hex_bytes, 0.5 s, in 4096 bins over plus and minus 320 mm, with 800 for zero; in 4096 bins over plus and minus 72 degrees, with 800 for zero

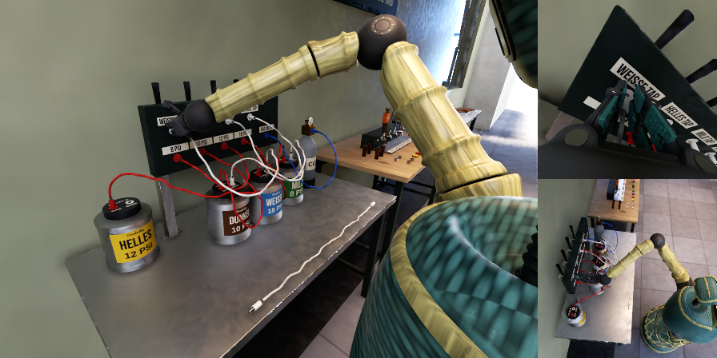R -323 189 898, -60 29 75, 62 -42 66, 14. Base. Camera 638, 0 39 92, 100 0 0

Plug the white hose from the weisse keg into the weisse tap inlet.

80F8078637FB8207FDFEF800800800
